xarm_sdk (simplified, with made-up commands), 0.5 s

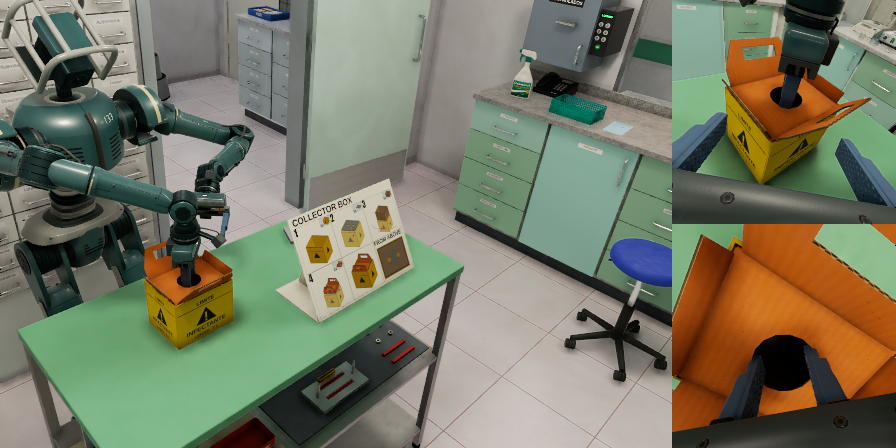R 554 -55 137, 0 0 -100, 61 -80 0, 40. L 474 56 188, 56 -73 -38, -79 -61 0, 110. Base. Camera 1460 -784 1001, -47 71 -52, 81 59 7
right.set_servo_cartesian([554.3, -54.8, 136.5, -180.0, 0.0, 37.2])
right.set_gripper_position(312)
left.set_servo_cartesian([473.5, 56.4, 188.3, -179.9, -67.8, -52.5])
left.set_gripper_position(847)
base.move(0.0, 0.0, 0.0)

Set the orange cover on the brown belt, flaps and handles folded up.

right.set_servo_cartesian([554.3, -54.8, 120.4, -180.0, 0.0, 37.3])
right.set_gripper_position(360)
left.set_servo_cartesian([473.9, 56.3, 188.0, -180.1, -67.8, -52.4])
base.move(-0.1, 0.2, 0.0)
